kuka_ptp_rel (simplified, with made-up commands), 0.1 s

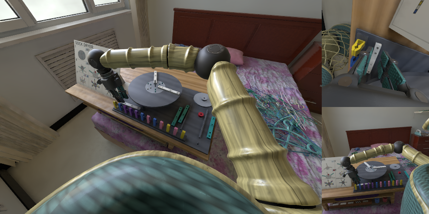R joints 104 -21 86 82 108 97 14, 461 421 67, -1 -25 -97, 100 -3 0, 25. Torso joints 479. Camera 122 29 523, 60 25 -76, 38 -93 0

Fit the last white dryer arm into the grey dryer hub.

PTP_REL {A1 -0.37, A2 0.60, A3 -0.39, A4 1.03, A5 -0.56, A6 -1.03, A7 0.86}
